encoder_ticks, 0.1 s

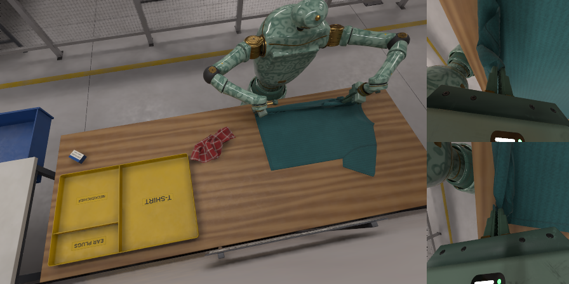R joints 111 63 -103 117 144 -96 159, 404 -234 46, -33 28 -90, 93 22 -28, 4. L joints 128 56 -113 108 149 -102 149, 462 251 100, -24 -17 -95, 92 -35 -17, 5. Torso joints 191. Base. Camera 1069 -612 1137, -42 5 -91, 17 98 -3
3311,2764,873,3384,3683,951,3856,4,3503,2683,763,3278,3747,893,3740,5,191,0,0,2048

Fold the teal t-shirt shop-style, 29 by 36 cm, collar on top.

3302,2751,876,3351,3693,953,3837,0,3452,2651,768,3199,3754,901,3685,7,191,0,0,2048
